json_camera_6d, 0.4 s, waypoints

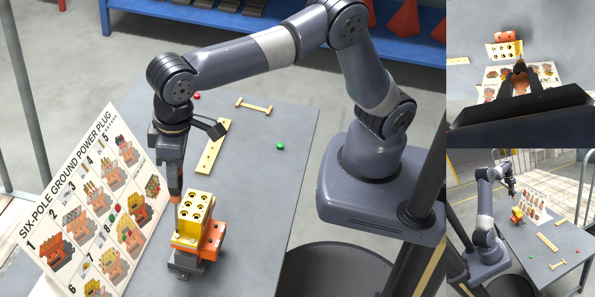R -94 50 1060, -4 74 67, -7 67 -74, 31. Base. Camera 1893, 4 -74 -68
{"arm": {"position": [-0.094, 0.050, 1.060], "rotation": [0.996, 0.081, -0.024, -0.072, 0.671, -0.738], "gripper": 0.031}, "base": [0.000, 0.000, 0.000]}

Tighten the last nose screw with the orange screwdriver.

{"arm": {"position": [-0.093, 0.058, 1.067], "rotation": [0.996, 0.081, -0.025, -0.073, 0.671, -0.737], "gripper": 0.021}, "base": [0.000, 0.000, 0.000]}
